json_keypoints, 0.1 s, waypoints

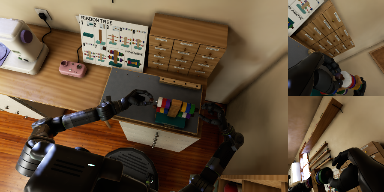R 462 -273 208, -10 99 3, 69 5 72, 30, tips 15 25 124, 24 69 125, 6 69 125, -10 40 66, -21 39 60. L 422 -16 210, 14 -99 6, -98 -13 15, 15, tips 15 -30 124, 24 -60 125, 6 -61 125, -10 -43 56, -22 -42 51. Base. Camera 100 -119 1059, 36 15 -92, 38 -93 0
{"right": {"points": [474.0, -391.8, 203.9, 444.4, -273.7, 190.0, 478.7, -271.3, 225.8], "thumb": [15.1, 24.8, 124.0], "index": [24.1, 69.2, 125.4], "middle": [6.1, 69.4, 125.1], "ring": [-9.9, 40.1, 65.7], "little": [-21.5, 39.0, 59.8]}, "left": {"points": [404.9, 102.2, 202.6, 405.0, -18.7, 212.7, 439.3, -14.0, 207.3], "thumb": [15.0, -30.3, 124.4], "index": [24.0, -60.1, 125.4], "middle": [6.1, -60.6, 125.4], "ring": [-10.0, -42.5, 56.0], "little": [-22.1, -42.1, 50.7]}, "base": [0.0, 0.0, 0.000]}

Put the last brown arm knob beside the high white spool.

{"right": {"points": [474.6, -391.5, 203.8, 444.9, -273.4, 189.7, 479.5, -271.0, 225.7], "thumb": [14.4, 24.1, 124.0], "index": [24.1, 69.3, 125.4], "middle": [6.0, 69.1, 125.1], "ring": [-10.0, 40.2, 65.5], "little": [-21.1, 39.1, 59.3]}, "left": {"points": [406.0, 96.2, 203.0, 414.1, -23.7, 211.4, 433.7, -20.9, 208.3], "thumb": [15.1, -39.2, 122.3], "index": [23.0, -55.1, 123.4], "middle": [5.8, -56.4, 123.2], "ring": [-10.6, -42.0, 56.7], "little": [-21.2, -40.5, 51.8]}, "base": [0.0, 0.0, -0.001]}
